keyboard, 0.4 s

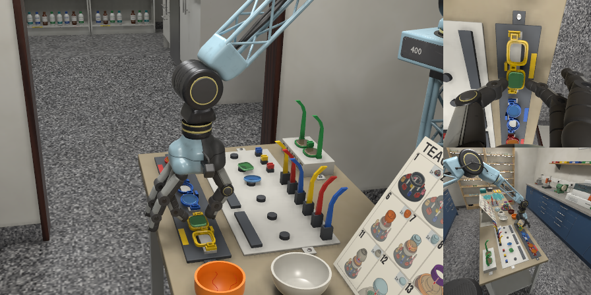R -36 588 981, 1 100 -1, -97 0 -24, 34, tips 0 -31 176, 30 95 176, 0 27 178, -30 95 176. Base. Camera 630, 1 41 91, 100 -3 0

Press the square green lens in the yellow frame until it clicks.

> a27 f2 s8 z3 index 0 22 -12 middle 0 2 0 ring 0 22 -13
